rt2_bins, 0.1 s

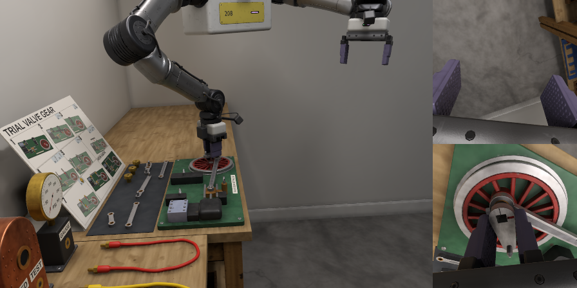R 208 -252 59, -1 0 -100, 100 -1 -1, 25. L 573 6 344, 2 -15 -99, -94 -35 3, 94. Base. Camera 1132 -890 450, -78 55 -31, 59 80 -6

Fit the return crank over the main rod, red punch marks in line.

0 128 128 126 128 128 128 254 128 128 128 128 128 128 0 128 128 128
